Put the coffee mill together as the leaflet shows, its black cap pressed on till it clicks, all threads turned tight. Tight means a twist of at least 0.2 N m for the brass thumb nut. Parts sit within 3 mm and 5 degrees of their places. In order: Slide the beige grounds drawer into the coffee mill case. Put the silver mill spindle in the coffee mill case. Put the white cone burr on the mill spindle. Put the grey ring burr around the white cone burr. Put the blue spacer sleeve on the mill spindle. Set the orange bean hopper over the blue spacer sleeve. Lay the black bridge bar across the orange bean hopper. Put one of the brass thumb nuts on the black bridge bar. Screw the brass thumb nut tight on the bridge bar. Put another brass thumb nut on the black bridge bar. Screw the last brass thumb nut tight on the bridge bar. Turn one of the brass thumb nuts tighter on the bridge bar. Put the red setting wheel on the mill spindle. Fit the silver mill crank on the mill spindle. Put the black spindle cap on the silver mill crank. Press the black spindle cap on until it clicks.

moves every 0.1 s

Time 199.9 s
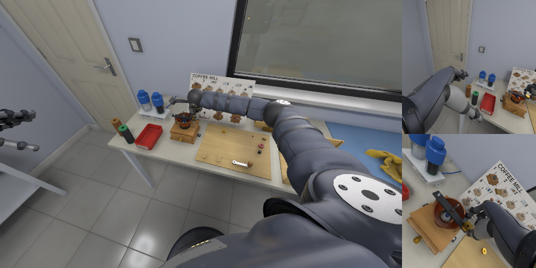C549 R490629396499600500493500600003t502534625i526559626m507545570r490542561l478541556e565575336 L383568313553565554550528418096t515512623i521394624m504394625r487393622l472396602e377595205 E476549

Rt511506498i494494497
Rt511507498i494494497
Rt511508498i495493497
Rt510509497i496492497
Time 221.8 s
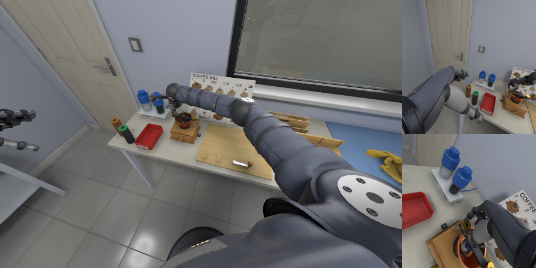C549 R462628404500600500474500596009t510531624i521563626m507545570r490542561l479541556e537573337 L383568313553565554550528418096t515512623i521394624m504394625r487393622l472396602e377595205 E476549

Rt509509497
Rt505500500i497500500
Rt503498500i498502500
Rt502496500i498505500
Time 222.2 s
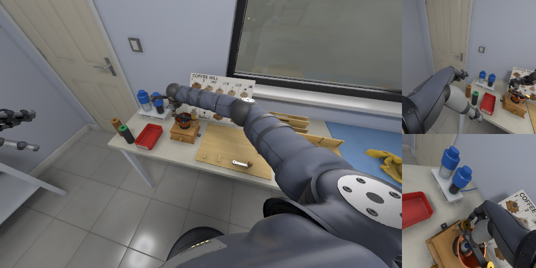C549 R462628404500600500474500596012t516528624i515565626m507545570r490542561l479541556e537573337 L383568313553565554550528418096t515512623i521394624m504394625r487393622l472396602e377595205 E476549

Rt499496499i500504499
Rt493498500i507502500
Rt486503500i513497500
Rt484507500i515493500
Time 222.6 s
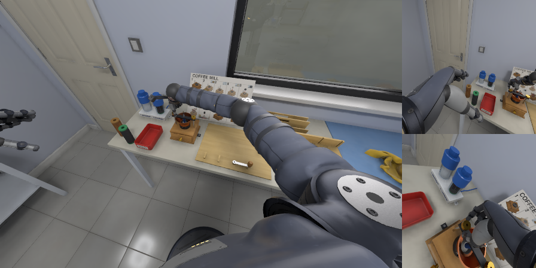C549 R462628404500600500474500596016t510525624i521568626m507545570r490542561l479541556e537573337 L383568313553565554550528418096t515512623i521394624m504394625r487393622l472396602e377595205 E476549

Rt489508500i510492500
Rt498509499i503492499
Rt505510499i496490498
Rt508511499i493489497
